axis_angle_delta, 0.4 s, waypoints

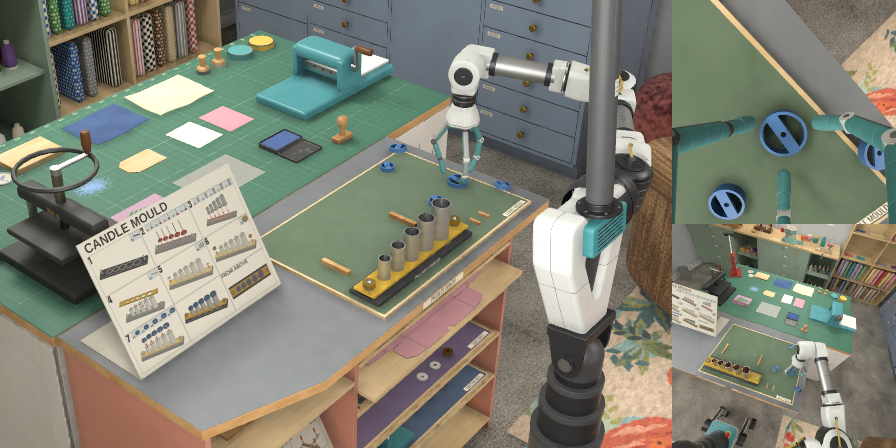R 570 -365 901, -1 0 -100, -96 -29 1, 66, tips 0 -39 199, 34 20 199, -34 20 199. Base. Camera -684 1620 2275, 54 -64 -55, -76 -65 1

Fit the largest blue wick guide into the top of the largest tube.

position: 0.0 0.0 -1.9; rotation: 0.52 -0.42 -0.74 0.2; gripper: 5.8; thumb: 0.0 0.3 0.0; index: -0.3 -0.2 0.0; middle: 0.3 -0.1 0.0
base: 0.0 0.0 0.0
